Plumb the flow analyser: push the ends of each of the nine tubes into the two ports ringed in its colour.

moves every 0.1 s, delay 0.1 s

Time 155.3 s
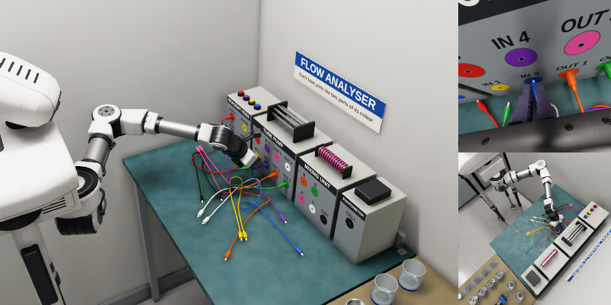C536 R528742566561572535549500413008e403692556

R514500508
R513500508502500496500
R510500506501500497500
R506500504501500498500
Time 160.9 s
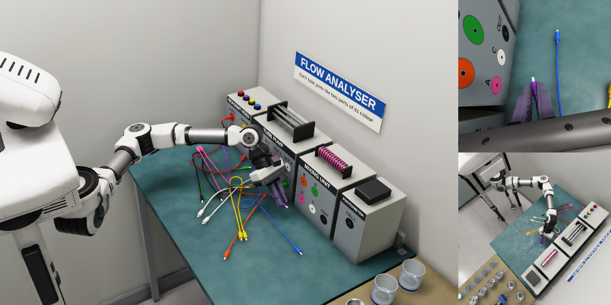C536 R540739517546578457431500427010e425705554

R473481536500469500500
R472486538500469500500
R471488539500469500500
R470488539500469500500
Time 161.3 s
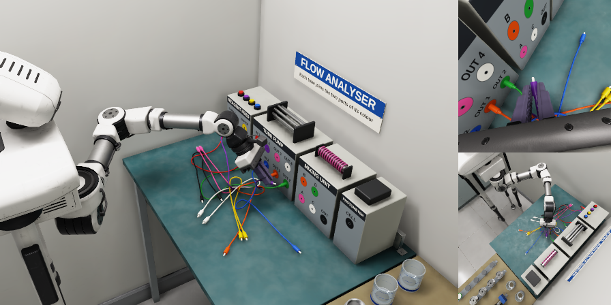C536 R530730531560578481469500405010e405693556

R471488539500469500500
R472488539500469500500
R478491538500469500500e483476491
R486494535500470501500e497491497
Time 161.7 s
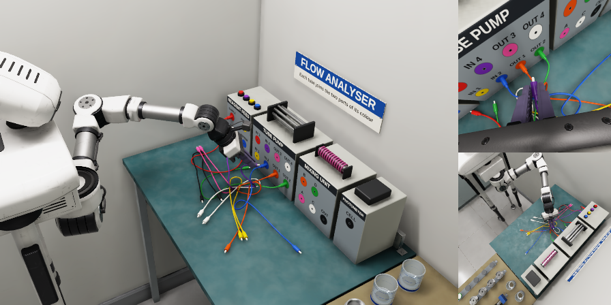C536 R518725547563578508513500401010e391680553

R505500530501475501500e517500502
R522505524501482500500e531501503
R526506517500490500500e530500502
R520503512
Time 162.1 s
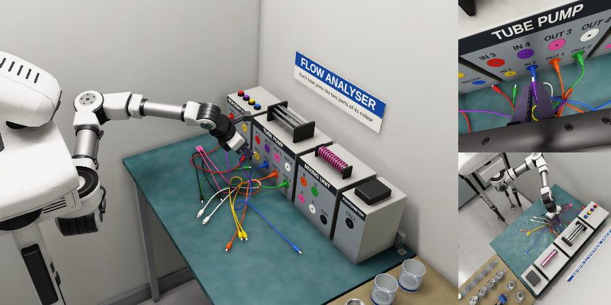C536 R518724560555578529546500411010e395678552

R510500506
R504500502
hold
hold
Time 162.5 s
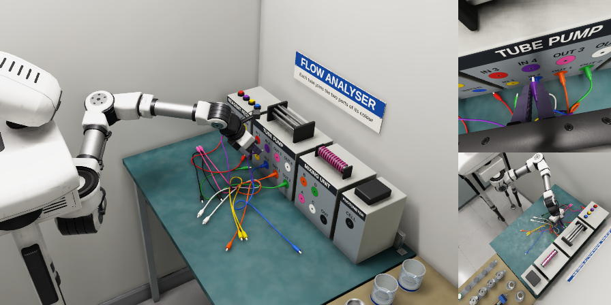C536 R524725563554578531549500413010e401678553

R501499501
R503498502
R506499503
R508500504
R508500504
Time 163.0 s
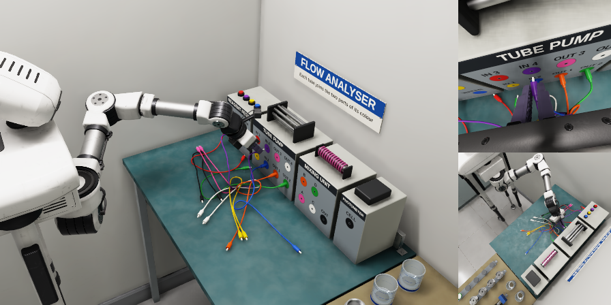C536 R525724564554578531549500413010e402678553

R508500505
R509500505501500499500
R511500506501500498500
R515500508502500496500
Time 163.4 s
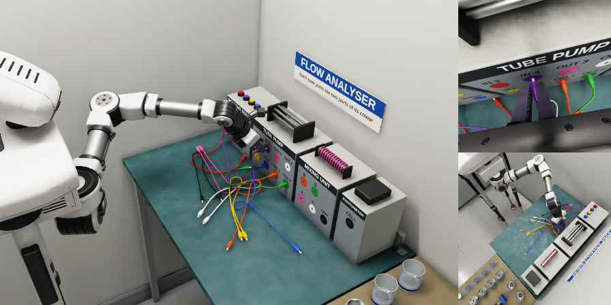C536 R527725565554578531549500413010e405679553

R517500509503500495500
R515500508
R513500507
R509500506502500496500
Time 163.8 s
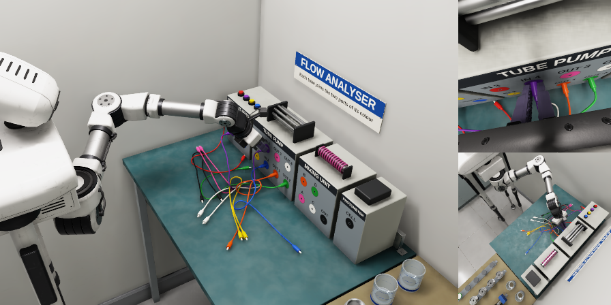C536 R529725566554578531549500413010e407680553

R506500503501500498500
R502499501500500499500
R499499499500500500500
R499499499
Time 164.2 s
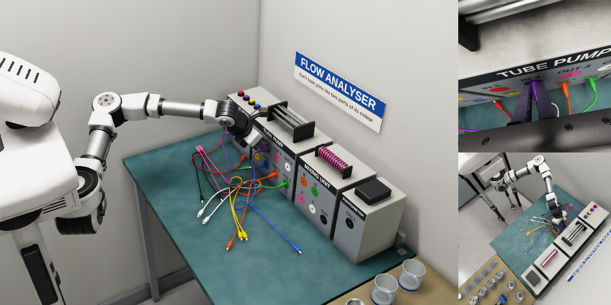C536 R529725566554578531549500413010e407679553

hold
hold
R499499499500500500513
hold
hold
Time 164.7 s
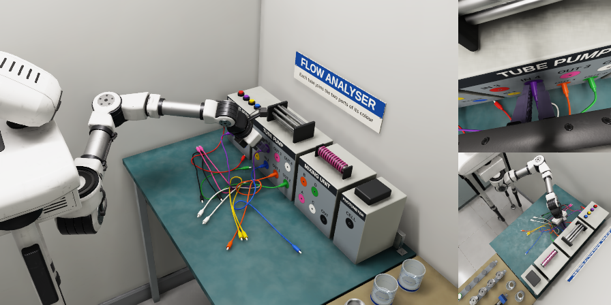C536 R529725566554578531550500413010e406679553

hold
hold
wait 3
R495496497
R488490493
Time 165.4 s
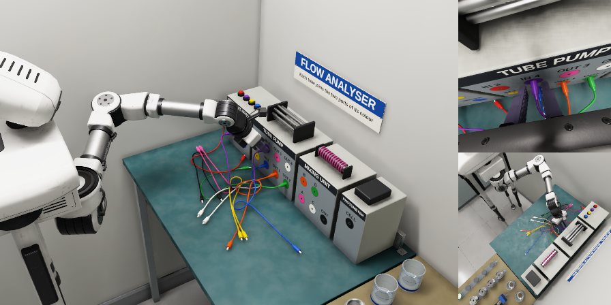C536 R529724566554578531550500413023e406679553

R475483486500502499500
R464482483500504499500e461497498
R459495496501508498500e452513501
R462513513501511497503
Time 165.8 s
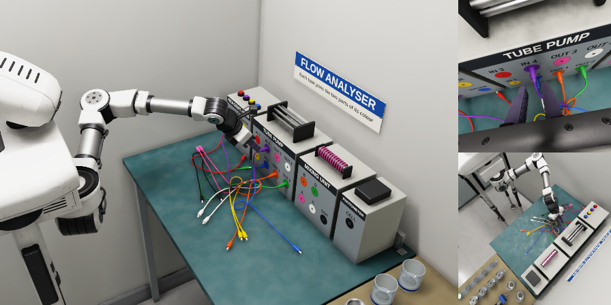C536 R519719561556577530547500412023e396676552

R471528527501513496500
R480536532501513496500
R486541530501511496500
R490542524501509497500
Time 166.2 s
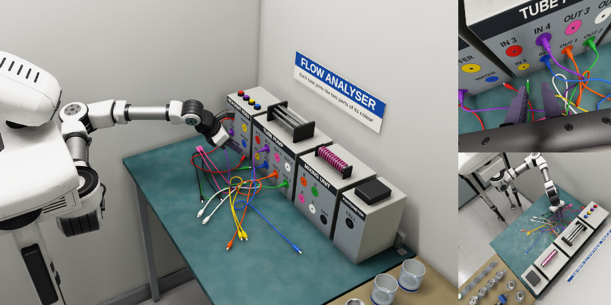C536 R507728569564574521532500405023e379690553

R494538513501506498500
R497530505500503499500
R499517500500502499500
hold
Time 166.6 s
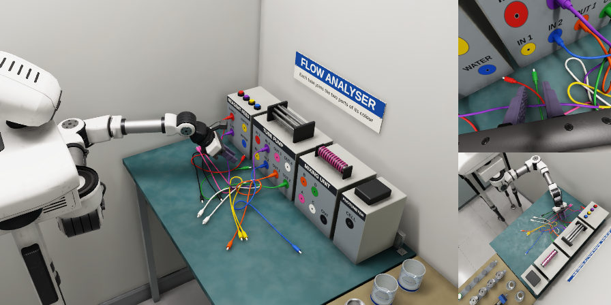C536 R504743576568571516523500403026e374703553

hold
hold
R513507504
R525515507
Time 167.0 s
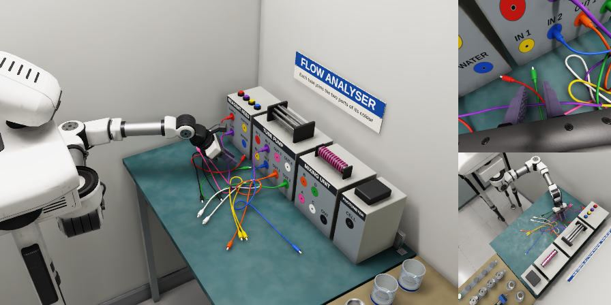C536 R504744576569571515522500402026e373705553

R528520506
R520518505
R510514503
R504511501500500500474
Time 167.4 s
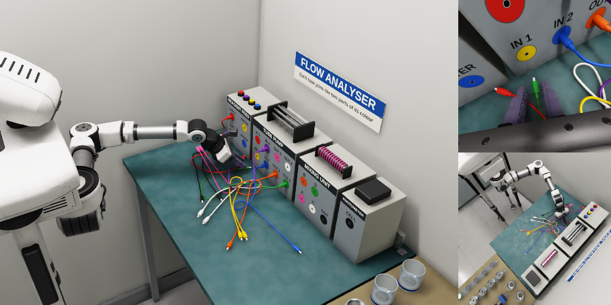C536 R513751578569571515522500402026e383708555

hold
hold
R500500500
hold
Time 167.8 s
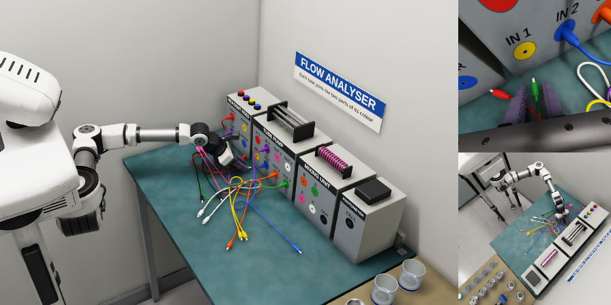C536 R514754579569571515522500402020e384710555

hold
hold
hold
R489490498
R477478496500499500500
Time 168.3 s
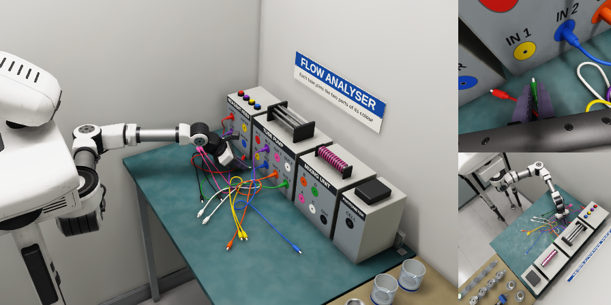C536 R514754579569571515522500402010e384710555

R464467492501498500500
R458463485500497500500
R456466474500496500500
R460471465500496500500
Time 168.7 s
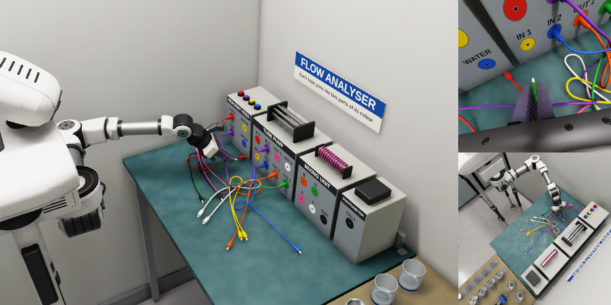C536 R499741574569571518525500403010e371703552

R474476454500496500500
R491480447499495500500
R513485446499495501500
R530489449500495501500
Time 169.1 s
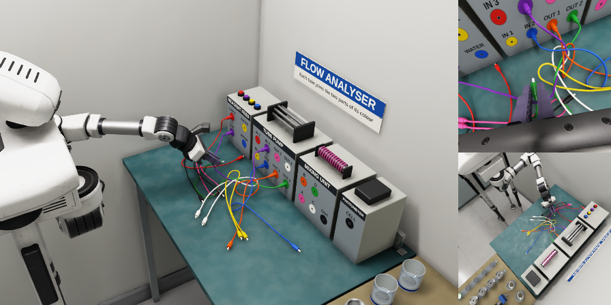C536 R491731555567570523532500405010e360695546

R539491451500496500500e556477516
R541491451500496499500
R542490450499496499500
R543490450499496500500
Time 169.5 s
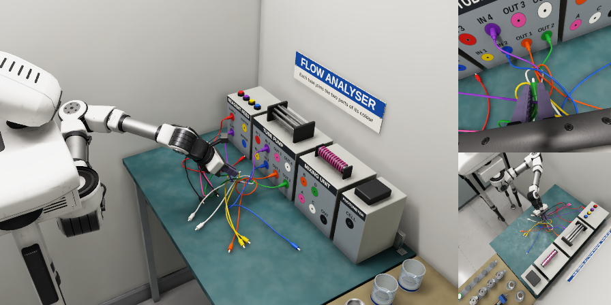C536 R506728536565570528538501408010e380686552

R543490450499497500500
R543490447499497500500
R543491451500496500500e573483486
R544494459500496500500e569487481
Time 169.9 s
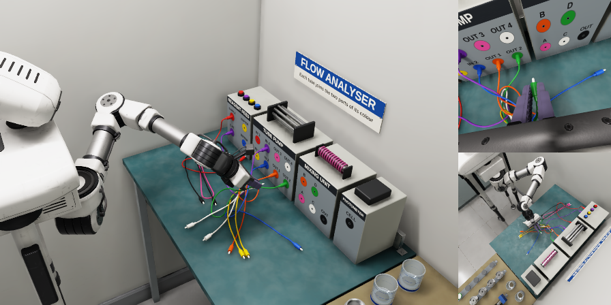C536 R523724515563571530543500410010e410679553

R546498469500496499500e561493479
R547501478500496499500
R546504491
R543505501500499500500
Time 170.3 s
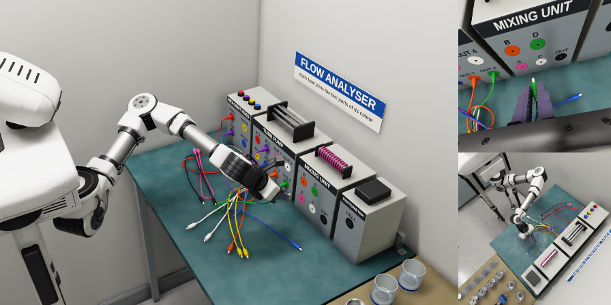C536 R543723503562571534548500412010e436676544

R533503508500499500500
R522501510
R511500508
hold
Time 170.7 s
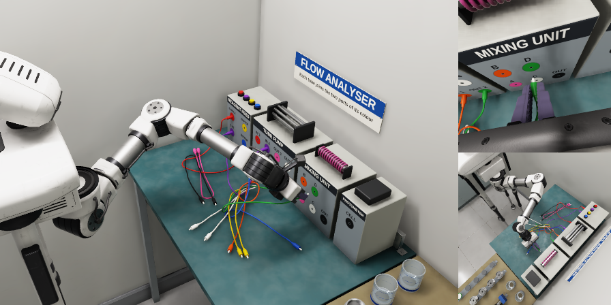C536 R555725506561571535549500413010e446678540

hold
hold
hold
hold
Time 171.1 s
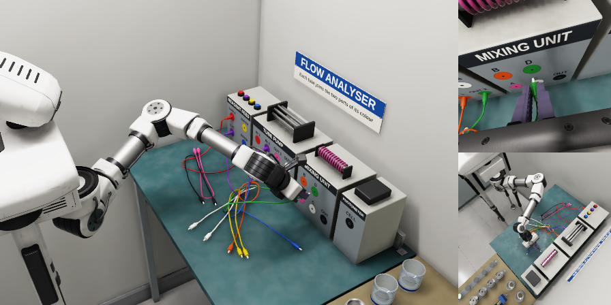C536 R555724506561571535549500413010e447679540

hold
hold
hold
hold
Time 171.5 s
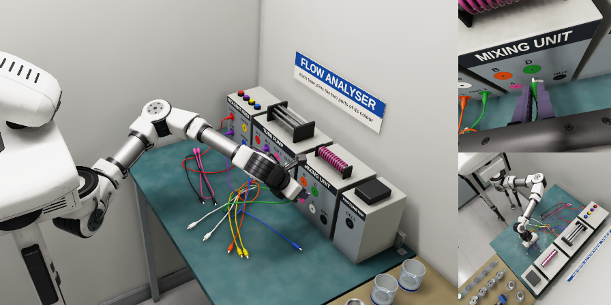C536 R555725506561571535549500413010e447679540

hold
hold
hold
hold
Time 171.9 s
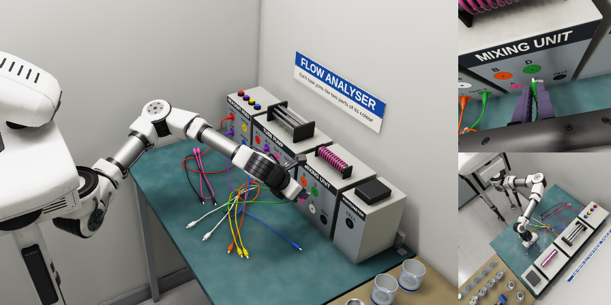C536 R555725506561571535549500413010e447679540

hold
hold
hold
hold
